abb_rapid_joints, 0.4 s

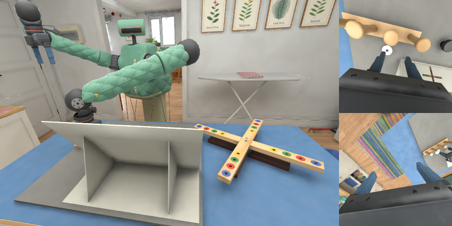R joints 117 25 -94 92 -65 97 -112, 740 3 394, 0 0 -100, 0 100 0, 110. L joints 108 50 -121 91 102 -74 55, 837 377 66, -1 0 -100, -32 95 0, 54. Torso joints 594. Base. Camera 1135 937 449, -78 -46 -41, -49 87 -4
T_ROB_R: MoveAbsJ [116.8,24.7,-93.7,92.3,-65.4,96.8,-111.8], vmax, fine, tool0;
T_ROB_R: g_MoveTo 110.0;
T_ROB_L: MoveAbsJ [108.5,50.4,-120.5,91.4,102.3,-74.1,54.8], vmax, fine, tool0;
T_ROB_L: g_MoveTo 53.6;
Set_torso [593.7];
Set_base [0.0,0.0,0.0];

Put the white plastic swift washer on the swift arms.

T_ROB_R: MoveAbsJ [116.9,24.7,-93.6,92.4,-65.4,96.8,-111.6], vmax, fine, tool0;
T_ROB_L: MoveAbsJ [107.1,48.2,-120.1,90.4,102.0,-72.7,57.2], vmax, fine, tool0;
